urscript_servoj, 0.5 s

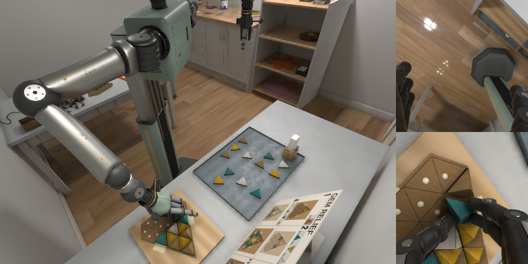R joints 82 119 -128 108 -26 9 56, 235 -559 902, 39 19 -90, 86 27 43, 17, tips 0 -18 145, 23 16 147, 0 17 146, -23 83 142. L joints 0 123 2 128 -69 26 -136, 367 422 1194, 0 0 -100, 0 -100 0, 126, tips 0 76 145, 23 -74 147, 0 -74 147, -23 -74 147. Torso joints 868. Base. Camera 465 -870 1653, -24 69 -68, 96 26 -7
servoj([1.4324, 2.0707, -2.2391, 1.8797, -0.4573, 0.1543, 0.9707]) # right
rq_move(221) # right
set_thumb([0.000, -0.018, 0.145]) # right
set_index([0.023, 0.016, 0.147]) # right
set_middle([0.000, 0.017, 0.146]) # right
set_ring([-0.023, 0.083, 0.142]) # right
servoj([-0.0041, 2.1459, 0.0305, 2.2361, -1.2067, 0.4582, -2.3797]) # left
rq_move(0) # left
set_thumb([0.000, 0.076, 0.145]) # left
set_index([0.023, -0.074, 0.147]) # left
set_middle([0.000, -0.074, 0.147]) # left
set_ring([-0.023, -0.074, 0.147]) # left
set_torso([0.868])
set_base([0.000, 0.000, 0.0000])

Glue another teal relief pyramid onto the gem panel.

servoj([1.4711, 2.0595, -2.2931, 1.8564, -0.4387, 0.1560, 0.9613]) # right
rq_move(218) # right
set_thumb([0.000, -0.019, 0.145]) # right
set_index([0.023, 0.017, 0.147]) # right
set_middle([0.000, 0.018, 0.146]) # right
servoj([-0.0055, 2.1439, 0.0313, 2.2367, -1.2075, 0.4558, -2.3791]) # left
set_base([0.000, 0.000, 0.0002])
